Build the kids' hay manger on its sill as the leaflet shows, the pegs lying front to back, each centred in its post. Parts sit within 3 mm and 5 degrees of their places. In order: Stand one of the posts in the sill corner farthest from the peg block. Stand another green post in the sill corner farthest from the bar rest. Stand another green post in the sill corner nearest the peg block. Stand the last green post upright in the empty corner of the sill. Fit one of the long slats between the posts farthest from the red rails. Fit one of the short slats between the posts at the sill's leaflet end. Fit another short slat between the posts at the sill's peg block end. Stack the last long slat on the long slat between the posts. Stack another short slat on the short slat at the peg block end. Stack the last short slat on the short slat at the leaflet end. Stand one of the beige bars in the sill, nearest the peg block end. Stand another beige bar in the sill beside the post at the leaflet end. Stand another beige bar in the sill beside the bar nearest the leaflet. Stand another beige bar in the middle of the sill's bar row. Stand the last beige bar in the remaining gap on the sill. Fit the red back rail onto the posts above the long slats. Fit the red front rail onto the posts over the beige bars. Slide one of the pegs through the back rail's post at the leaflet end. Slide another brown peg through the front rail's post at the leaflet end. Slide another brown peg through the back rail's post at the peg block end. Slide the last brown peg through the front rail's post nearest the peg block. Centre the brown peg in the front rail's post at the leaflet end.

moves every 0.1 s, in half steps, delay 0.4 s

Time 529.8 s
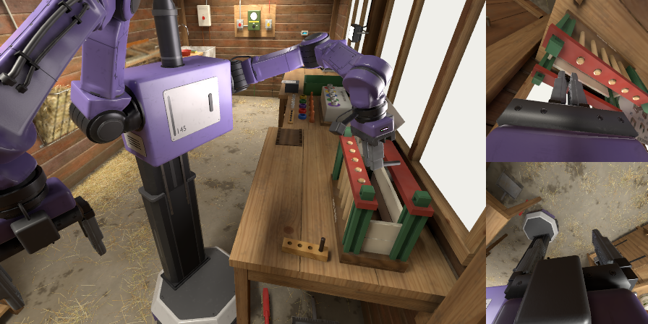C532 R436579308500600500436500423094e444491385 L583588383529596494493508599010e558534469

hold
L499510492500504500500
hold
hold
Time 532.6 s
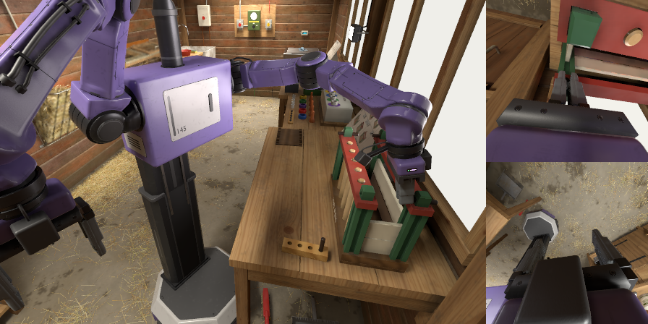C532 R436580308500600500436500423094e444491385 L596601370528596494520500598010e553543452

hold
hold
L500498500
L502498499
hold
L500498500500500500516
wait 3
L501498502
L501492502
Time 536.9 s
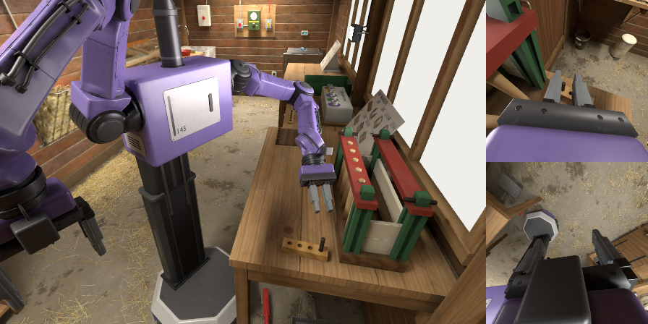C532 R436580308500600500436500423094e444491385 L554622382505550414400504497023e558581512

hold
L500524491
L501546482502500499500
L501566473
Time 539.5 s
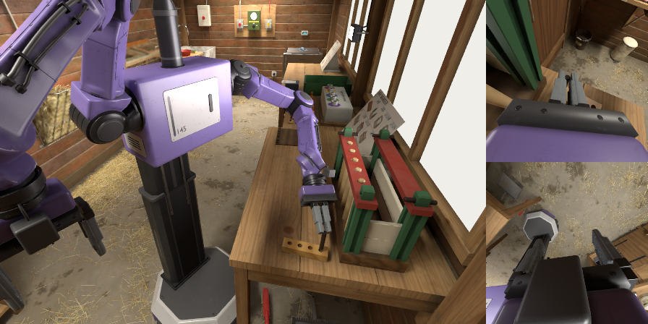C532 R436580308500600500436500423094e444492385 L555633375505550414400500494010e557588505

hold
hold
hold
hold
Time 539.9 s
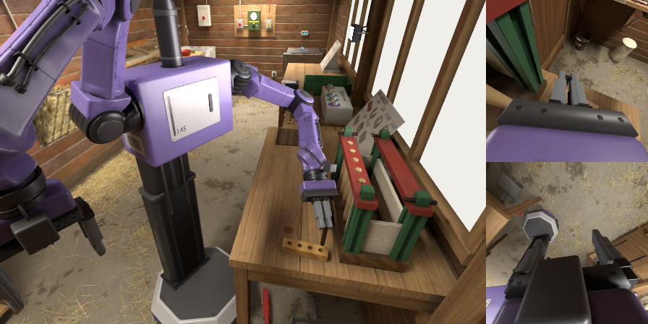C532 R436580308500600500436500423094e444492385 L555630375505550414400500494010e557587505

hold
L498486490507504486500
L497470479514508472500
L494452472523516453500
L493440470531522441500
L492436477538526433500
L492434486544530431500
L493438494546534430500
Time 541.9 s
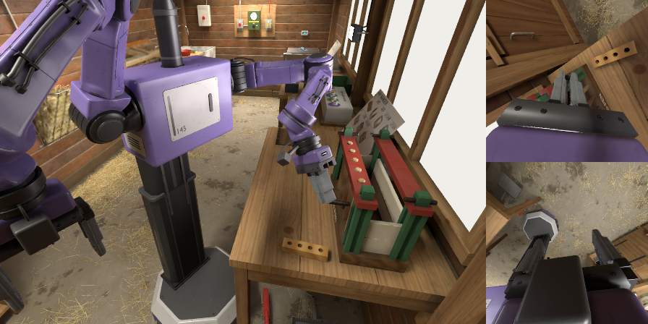C532 R436580308500600500436500423094e444491385 L552603373536582456466556576010e563548476

L514494516558542479500
L516502511547534484500
L514508507536526488500
L511508504524516494500
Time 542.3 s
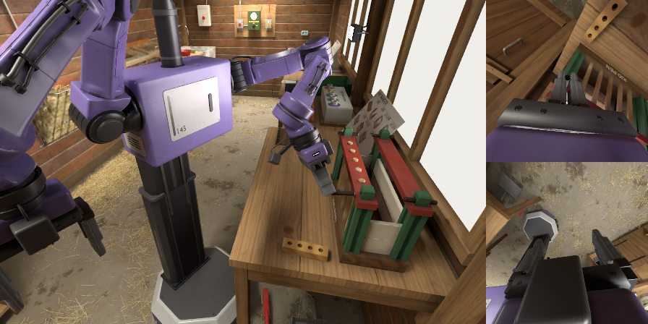C532 R436580308500600500436500423094e444491385 L553599377544586474499529596010e558535468

L505504502
hold
hold
hold
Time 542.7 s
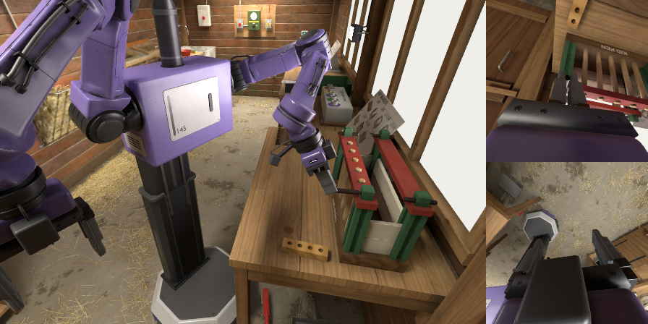C532 R436580308500600500436500423094e444491385 L555599378548587488518504598010e554530462

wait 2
L499502498501500497500
L502502499
L504502498
L508500499
L510500498
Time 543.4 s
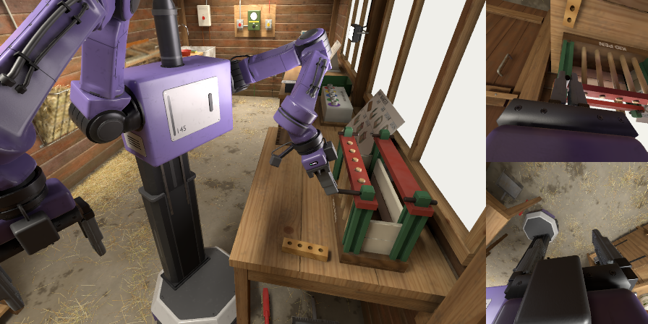C532 R436580308500600500436500423094e444491384 L555600378548587490520500598010e553529461

L514500498
L516500497
L524500496
L530500493
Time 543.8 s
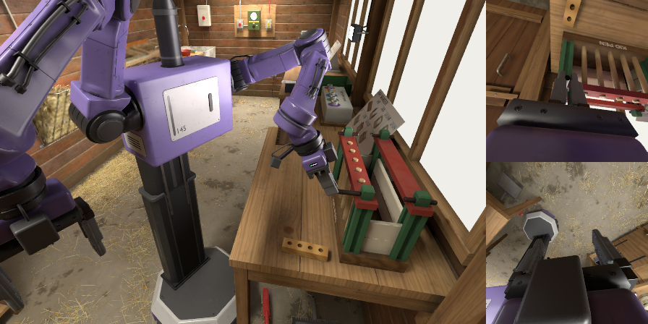C532 R436580308500600500436500423094e444491384 L556600378549586491520499598010e553529460

L534500494
L538498492
L538500492
L536500493
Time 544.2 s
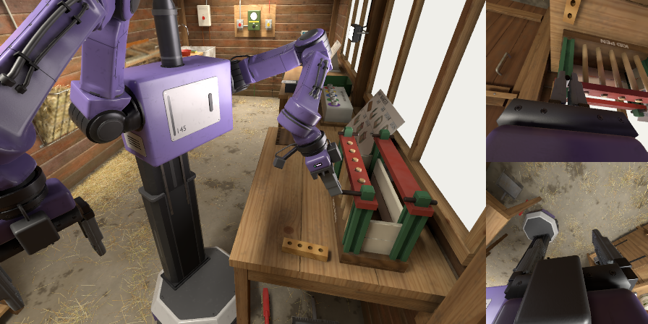C532 R436580308500600500436500423094e444491384 L559600378549586491520499598010e553530461

L529500496
L521500497
hold
hold
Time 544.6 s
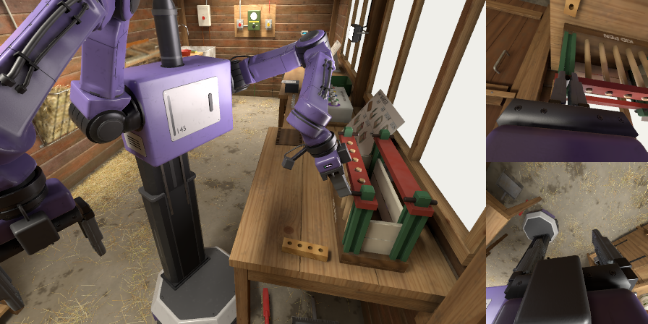C532 R436580308500600500436500423094e444491384 L564600376549586491520499598010e554531461

L502498499
hold
hold
hold
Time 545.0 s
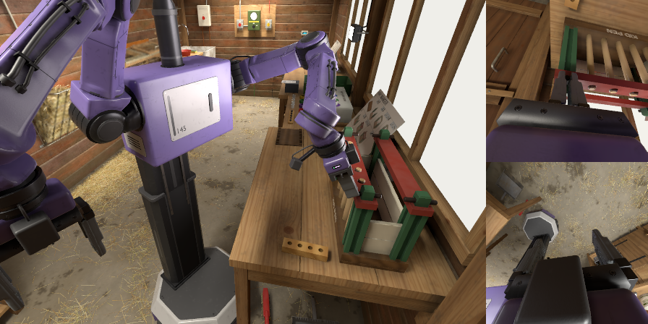C532 R436580308500600500436500423094e444491384 L568600376549586491520499598010e554531461

L500500500500500500516
hold
hold
hold
hold
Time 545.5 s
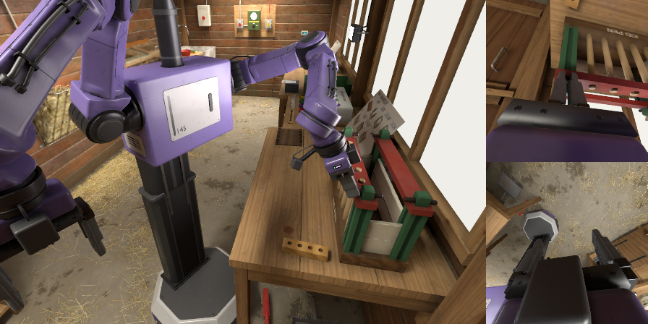C532 R436580308500600500436500423094e444491384 L568600376549586491520499598013e554531461

L498494501
L496486502
L494474501
L490462502
L478438505
L466416506
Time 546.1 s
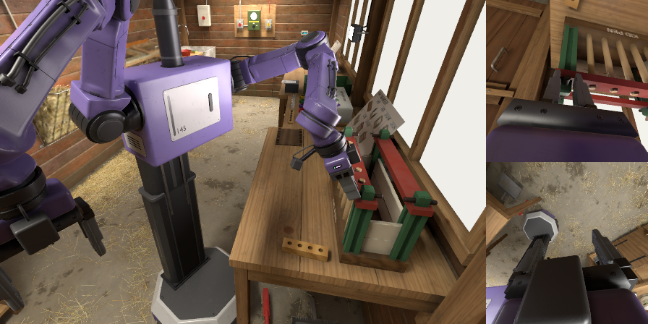C532 R436580308500600500436500423094e444491384 L568599376549586491520499598026e554531461

L446402511
L428398514500500500540
L412402519500500500540e473448512
L404410520500500500540
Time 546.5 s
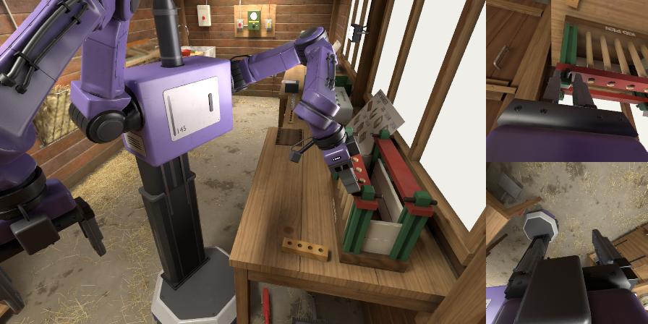C532 R436580308500600500436500423094e444491384 L566593376549586490520499598026e553528462

L410426520500500500529
L424442516
L448462512
hold
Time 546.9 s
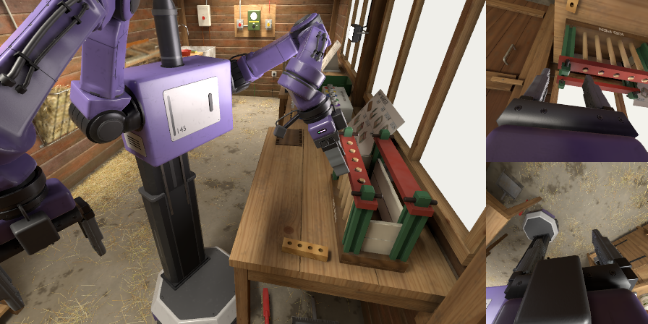C532 R436580308500600500436500423094e444491384 L555578378550586490520500598066e550520464

hold
hold
L500500500
hold
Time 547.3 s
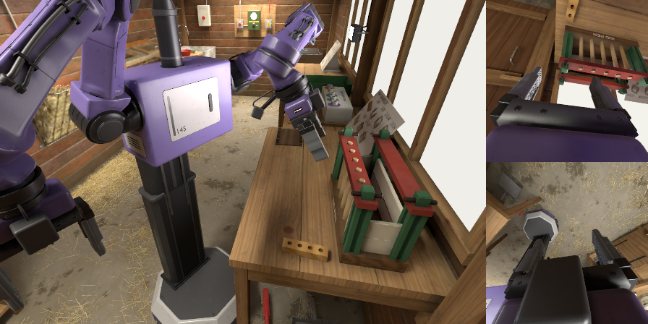C532 R436580308500600500436500423094e444491385 L544569381550586490520500598094e545513465

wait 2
L513500529
L526500563501500502460
L543500603502500504460
L555500635501500508460
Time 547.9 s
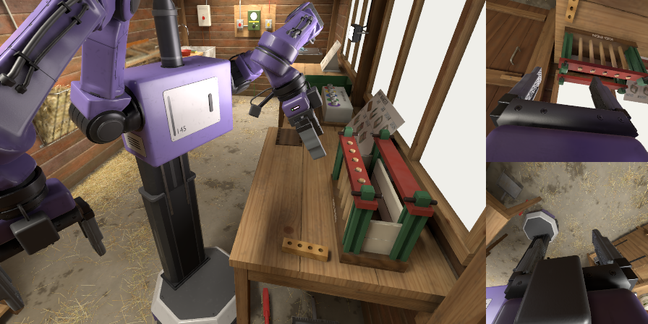C532 R436580308500600500436500423094e444491385 L543569381549586490520500598094e545513465

L564504655502500510500
L568506665503498512460
L569512666504498514465
L569514666504498514500
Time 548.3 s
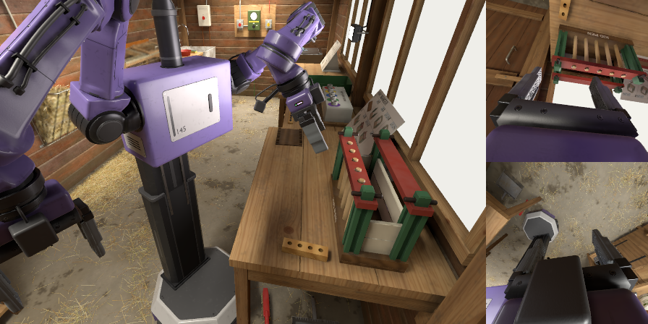C532 R436580308500600500436500423094e444491384 L548569392548587490520500598092e550513477

L570518668504500514500e495584677
L571522667504500514500
L573530667504500514500
L576536663504498514500
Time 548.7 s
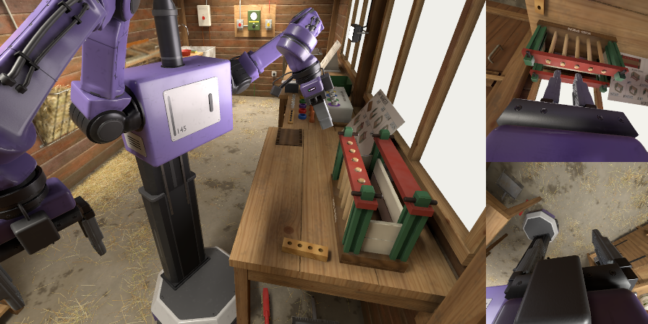C532 R436580308500600500436500423094e444491384 L559570417543590491520500598026e554519504

L576548652
L572558634503500507500
L560560601
L545554568
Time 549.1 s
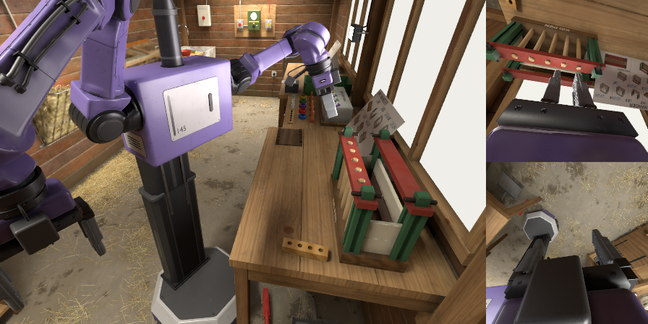C532 R436580308500600500436500423094e444491384 L569573439537592492520501598026e552531524

L530544537
L521532517
L511520506
hold
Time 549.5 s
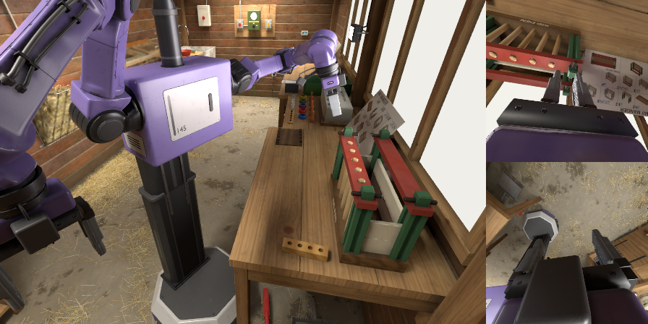C532 R436579308500600500436500423094e444491384 L580582460533594492521501598026e544555542

hold
hold
hold
hold
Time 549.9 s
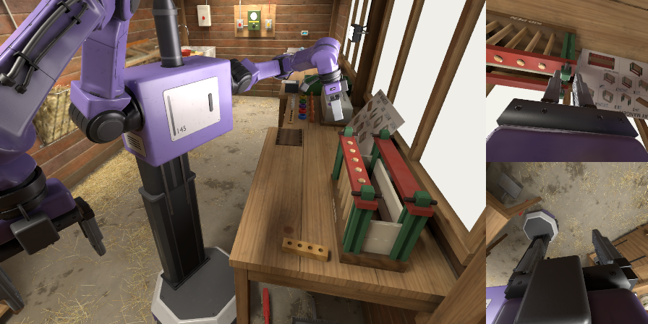C532 R436580308500600500436500423094e444491384 L583586462534594493520500598026e543558543

L504518498501498502500
L508536499
L512552497
L514556498
L514558498
L512554497
